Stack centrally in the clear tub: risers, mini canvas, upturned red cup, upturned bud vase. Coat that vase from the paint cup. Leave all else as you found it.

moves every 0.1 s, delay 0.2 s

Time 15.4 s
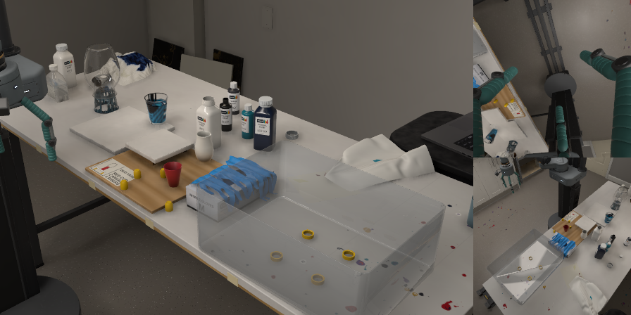C528 R387637510506600502464504407128e346547551

hold
R504499502500499500500
R510498505500496500500
R520495510499492501500
R530493515499489501460
R538493521499486501460
R543493525499483501460
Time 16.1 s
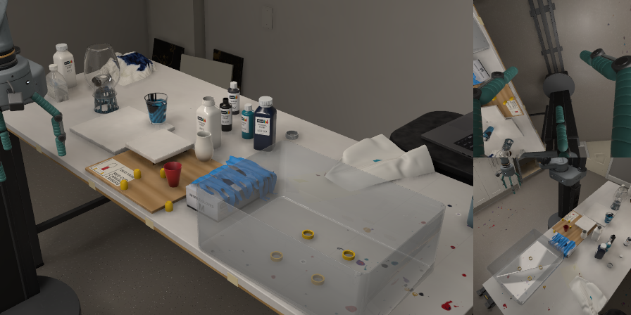C528 R391636512505600502470504405128e349547552

R545495528499482501460
R543497531499482501460
R541500533500482500460
R538502534499482500460
R536506536499482500460
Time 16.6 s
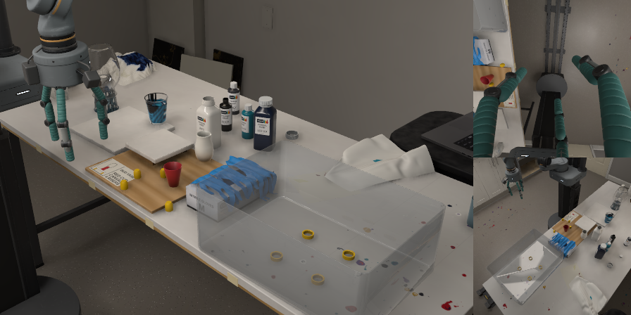C528 R416632527503600501503501400095e365549557

R533508538499482500460
R530510539500481500467
R527512540500481500500
R523516541500482500500
R520518542500482500500e515508517
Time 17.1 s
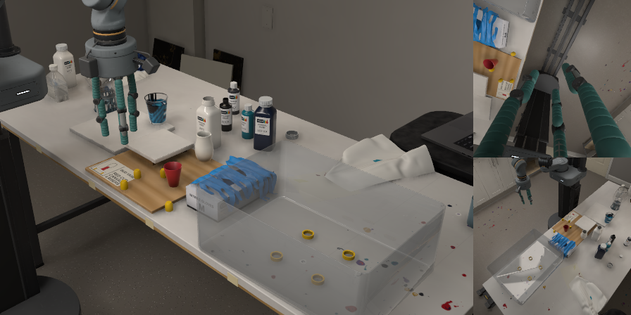C528 R434636547501600501537500407050e379552566

R516520542500482500500
R512522542500482500500
R508525543500482500500
R504527544500482499500
R499529542500481499500
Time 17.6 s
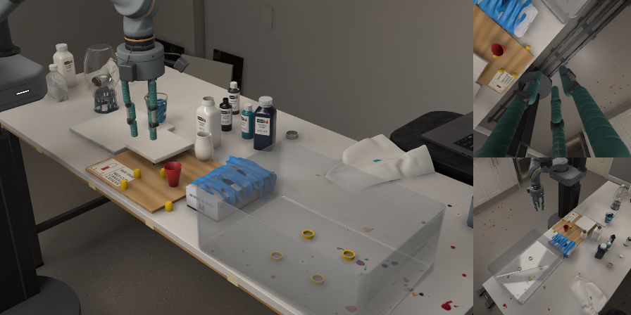C528 R443647569500600501566500425039e388556576

R495531541500481500500
R491533539500482500500
R488535539501483500500
R484535536501483500500
R481535533501483500500
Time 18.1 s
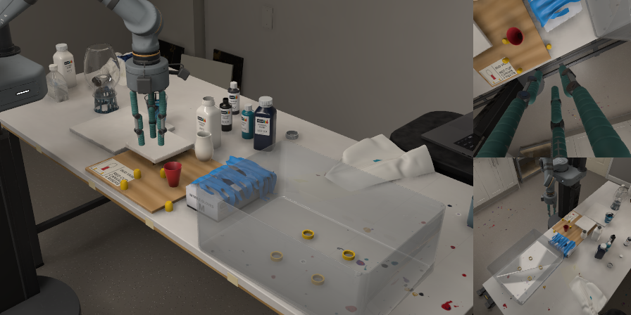C528 R442664592500600499588500452039e393560587

R478536531501484500500
R476537529500484499500
R473537526500484499500
R471537524501485500500
R471535521501487500500e498519517
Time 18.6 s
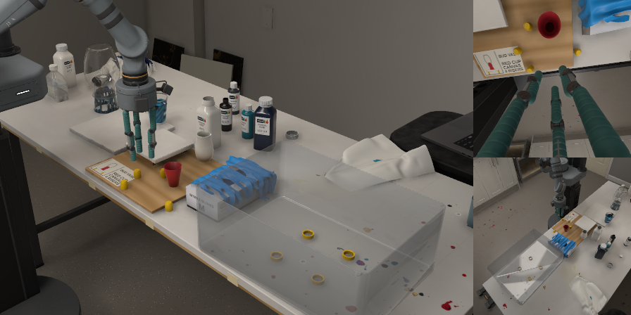C528 R431684609500600499598500482039e395566598

R474532517501488500500
R478525512500490500500
R485517508500494500500
R492510505501497500500
R497504502
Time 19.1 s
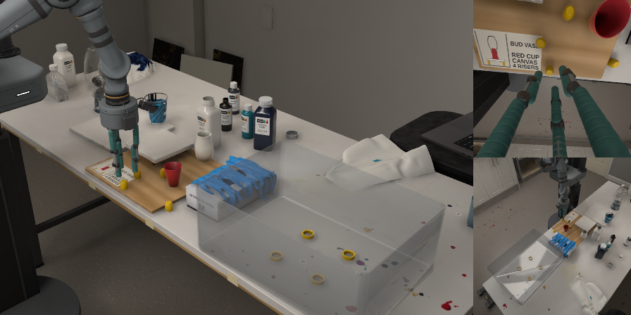C528 R418701619500600499600500504039e394575608

hold
hold
R500504499
R501509498
R501514497
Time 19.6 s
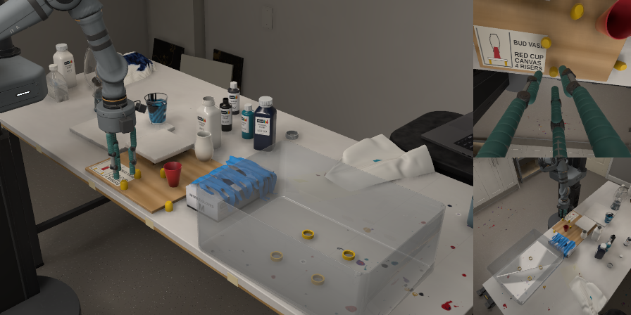C528 R417703620500600500600500505039e394576609

R501517498
R501515499
R500512500
hold
R500502500500499500500
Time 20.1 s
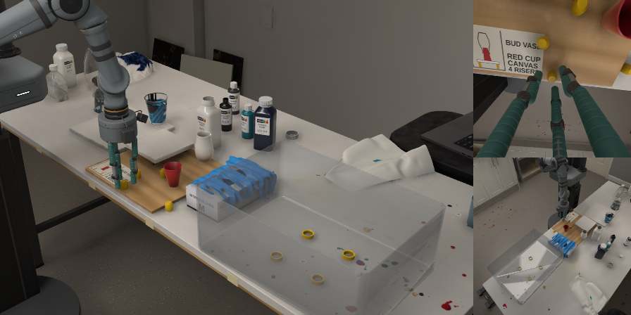C528 R417710619500600500600500505039e397582609

hold
R500500500500500500474
hold
hold
hold
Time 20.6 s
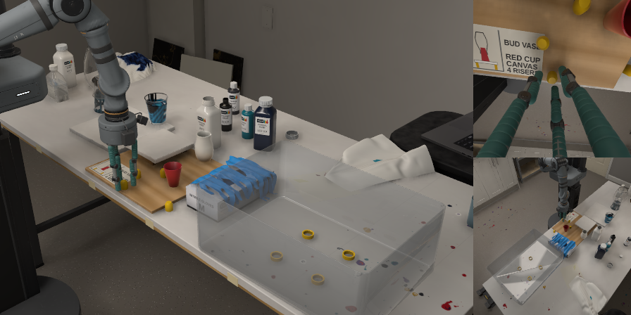C528 R417712619500600500600500506035e397584610

hold
hold
hold
R500500500500500500492
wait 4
R500494500
R501486501
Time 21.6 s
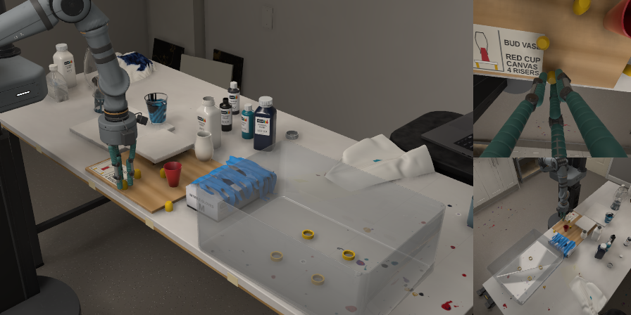C528 R417712619500600500600500506020e397584610

R503476503500500498500
R506469505499500496500
R511462508499501492500
R514457511500502490500
R516455513500502488500
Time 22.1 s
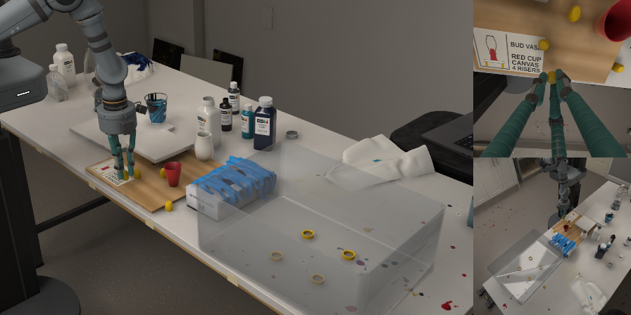C528 R418702620504600500600496506020e393576609

R516455513500502488500
R516455512501503488500
R516454511501503489500
R515454509501504489500
R513455505501505490500
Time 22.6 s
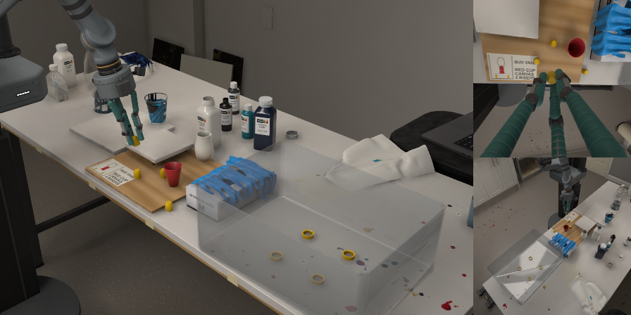C528 R426678626525597500597475502020e377561608

R503465495501505494500
R493476485500505499500
R489489483500503502500
R490498486500501504500
R495501493
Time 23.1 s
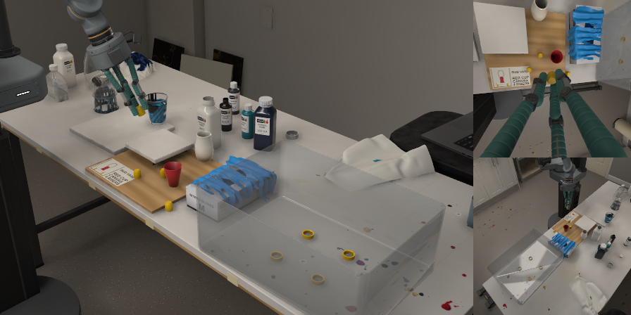C528 R429657625538593498592462493020e364552603

R498501498
hold
hold
hold
B502500500
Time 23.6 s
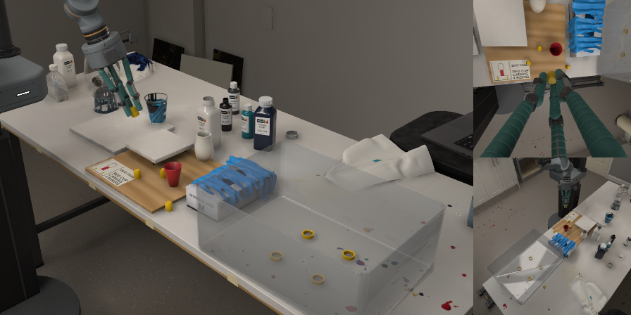C528 R427657622534594498594465492020e362550601

B507500501
B515500501
B524500502
B532500503
B540500504
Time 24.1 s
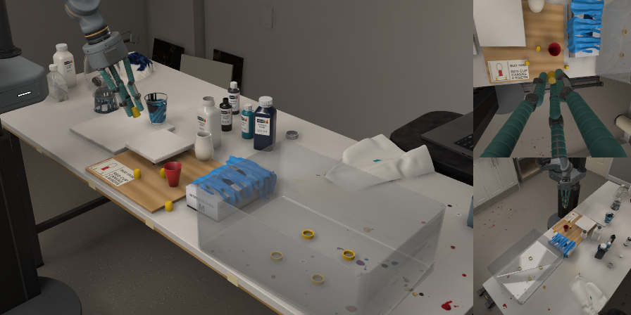C528 R428656620535594498593465493020e365550599

B547499504
B553499504
B558500505
B563499506
B566498506
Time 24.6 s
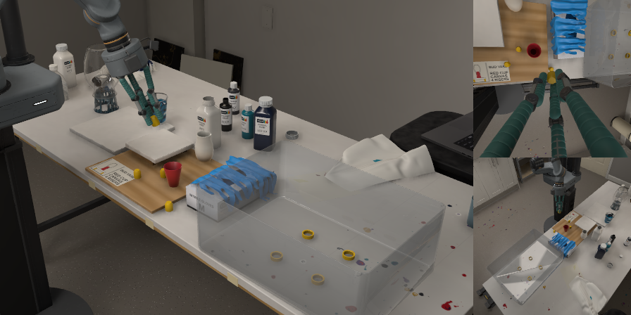C528 R444657605535594498594465494020e380550583

B569498506
B571498506
B571498507
B571497507
B569497506
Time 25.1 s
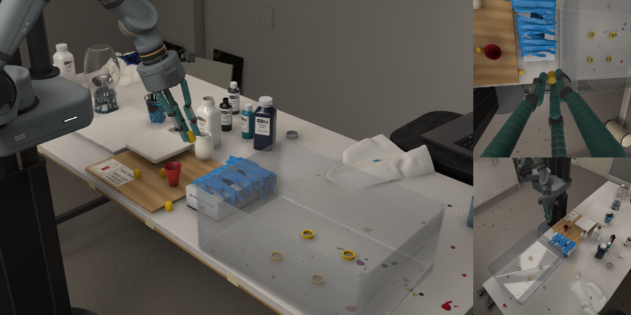C528 R469657581535594499594465496020e406550558

B566497505
B563496505
B559497506
B553497505
B546496504
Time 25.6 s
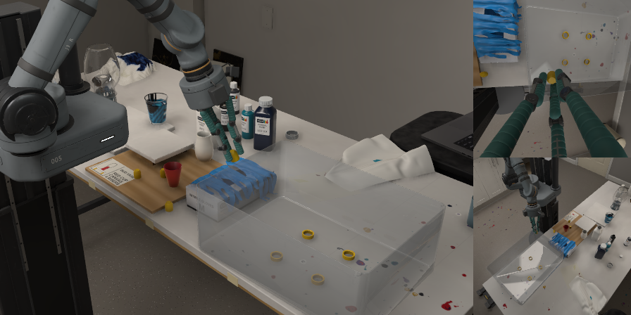C528 R494657557534594500594466498020e431550532

B540497503
B533498503
B525498503
B516499502
B507500501
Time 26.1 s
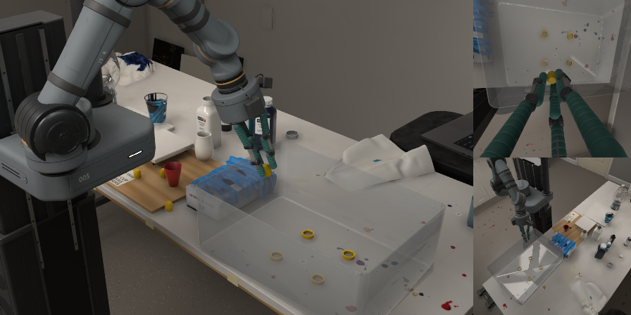C528 R511657541535594501594465499020e448550515

hold
hold
hold
hold
R503507502
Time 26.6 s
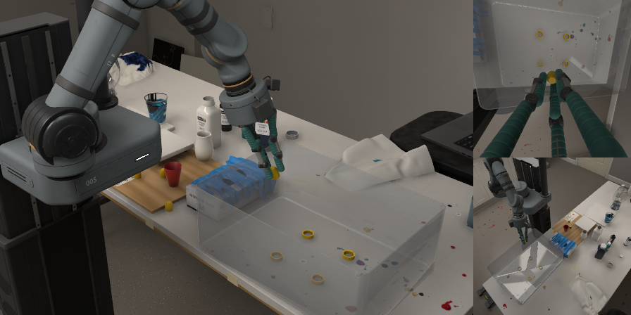C528 R513657539535594501594465500020e451550513

R506515505500501502500
R509527507500502506500
R510538507500503509500
R510547505500504511500
R508551502501504512500
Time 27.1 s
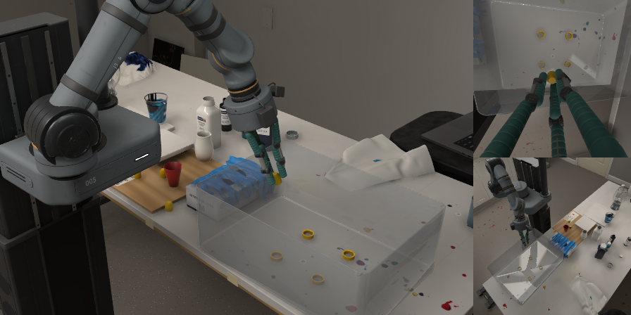C528 R516663540531595500595469498020e458554516

R505554500501504511500
R503554498501503510500
R500550496501503508500
R499543496501502507500
R499532496500502505500
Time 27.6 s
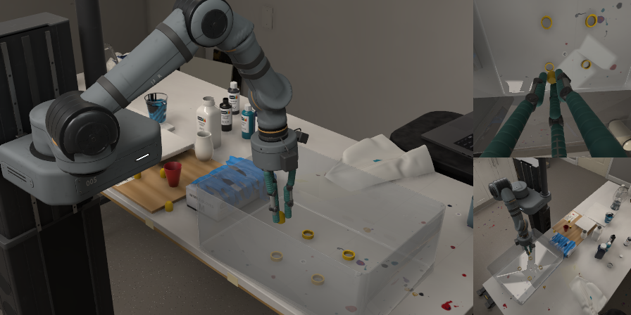C528 R519691542509600499599491491020e481573523

R499521497500501503500
R499511499
hold
hold
hold
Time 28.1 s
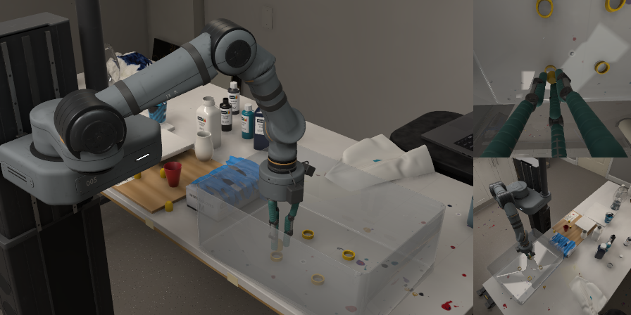C528 R519706540500600500599500489020e490585525

R499504500
R499508501
R499509501
R499508501
R500508500
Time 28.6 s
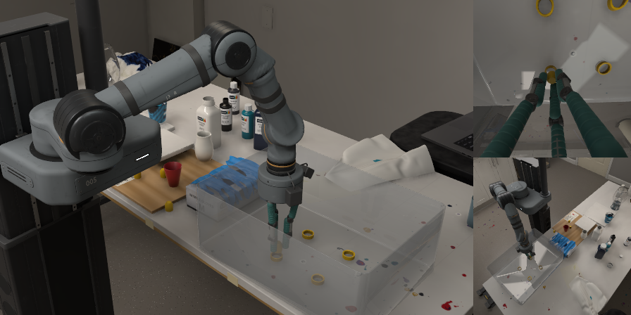C528 R519708540500600500599500489020e490586525

R500507500
R500507500
R500506500500500500520
R500505500
hold
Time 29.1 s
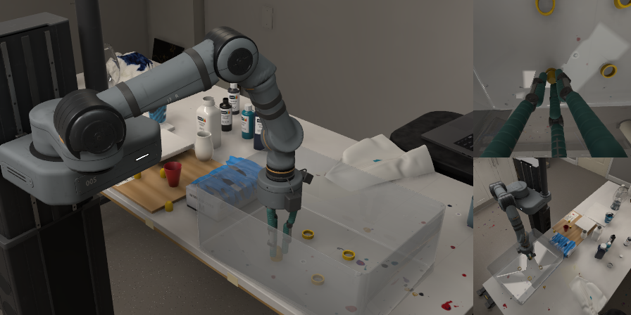C528 R519712541500600500599500489020e491589526

hold
hold
hold
hold
hold
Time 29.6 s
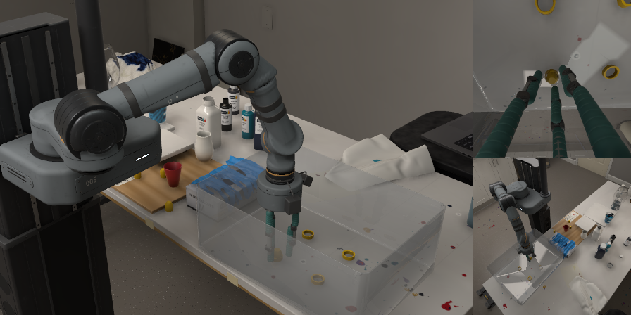C528 R519713541500600500599500489040e491590526

R500492500
R500483501
R500472502500498500500
R499463504500495500500
R497455508500491501500
R495450512499487501500
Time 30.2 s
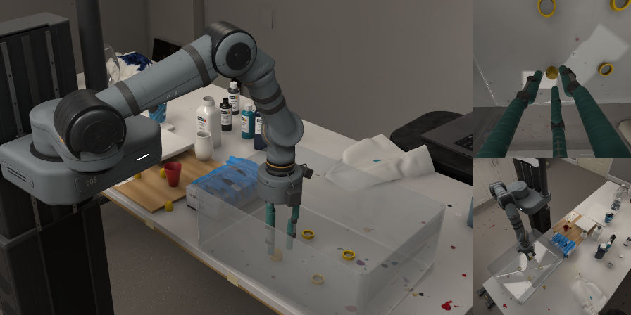C528 R519706541500600500599500490040e489585525

R492450516499485501500
R489452520499484501500
R485455524499484501500
R480458528499483501500
R475465532500481501500
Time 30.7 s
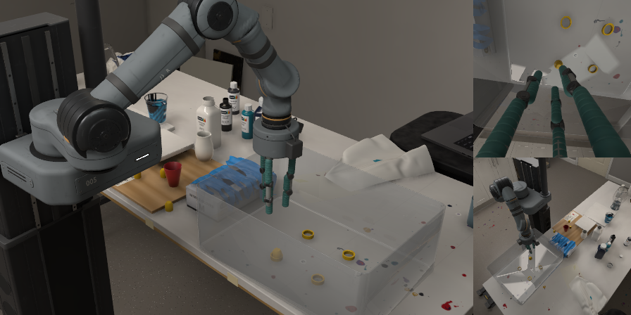C528 R515681548500600500599500513040e480566526

R471471535500481500500
R467479537499482500500
R465485539499482501500
R463493539499482501500
R462498538500483501500
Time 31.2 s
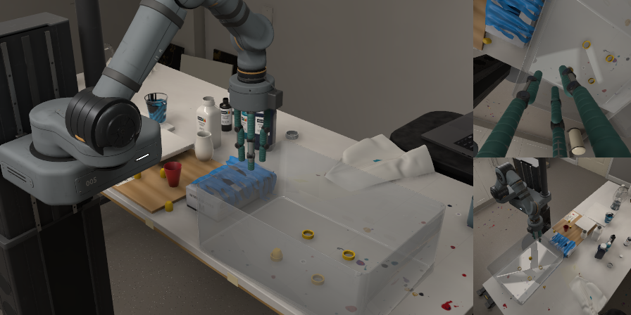C528 R501663565501600499589499545040e468555532

R461503537500484501500
R462507537500485501500e486507524
R462511537500486500500
R462514535501486500500
R462517534501487501500
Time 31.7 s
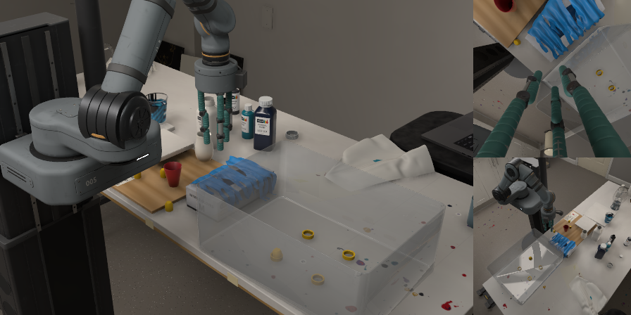C528 R481662586501600498571501570040e460555545

R462519534501487501500
R463521533501487500500
R463523532501487500500
R463524531501488501500
R463526530501488501500
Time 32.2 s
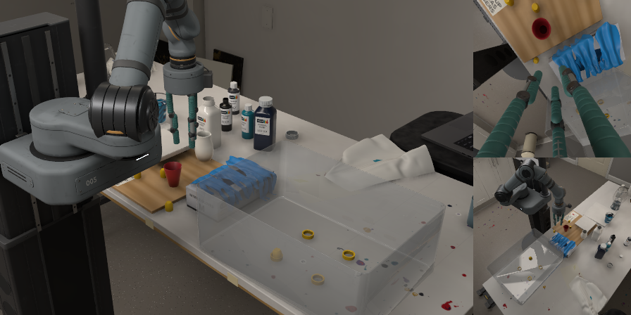C528 R461672605501600498552501586040e452562561

R464528529501488501500
R464529528501488501500
R465530527501489500500
R467531526501489500500
R470529523502490501500
